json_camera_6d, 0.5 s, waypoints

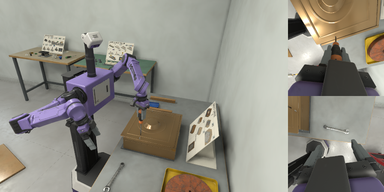R -256 230 963, 35 82 45, 1 48 -88, 94. L -17 128 1175, -1 88 48, 69 35 -63, 30. Base. Camera 941, 3 -88 -47
{"right": {"position": [-0.256, 0.230, 0.963], "rotation": [0.939, -0.306, -0.160, 0.005, 0.476, -0.879], "gripper": 0.094}, "left": {"position": [-0.017, 0.128, 1.175], "rotation": [0.721, -0.323, 0.613, 0.693, 0.351, -0.630], "gripper": 0.030}, "base": [0.000, 0.000, 0.000]}

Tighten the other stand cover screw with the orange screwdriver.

{"right": {"position": [-0.256, 0.230, 0.963], "rotation": [0.939, -0.306, -0.160, 0.005, 0.477, -0.879], "gripper": 0.094}, "left": {"position": [-0.021, 0.135, 1.174], "rotation": [0.978, -0.086, 0.188, 0.207, 0.459, -0.864], "gripper": 0.000}, "base": [0.000, 0.000, 0.000]}
